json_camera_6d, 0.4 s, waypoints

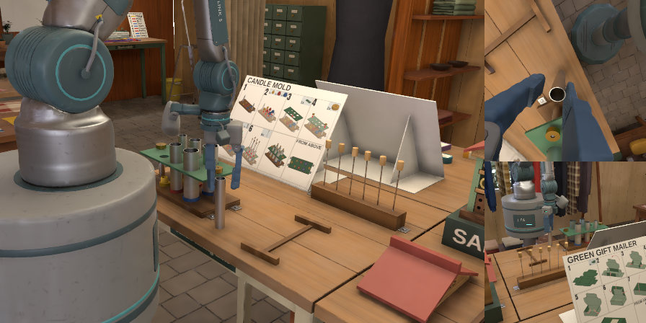R -63 52 1089, -3 95 32, -100 -4 2, 36. Base. Camera 522, 3 -94 -33
{"arm": {"position": [-0.063, 0.052, 1.089], "rotation": [-0.027, 0.322, -0.946, -0.999, -0.036, 0.016], "gripper": 0.036}, "base": [0.000, 0.000, 0.000]}

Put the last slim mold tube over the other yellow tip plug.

{"arm": {"position": [-0.063, 0.051, 1.088], "rotation": [-0.027, 0.328, -0.944, -0.999, -0.034, 0.017], "gripper": 0.000}, "base": [0.000, 0.000, 0.000]}
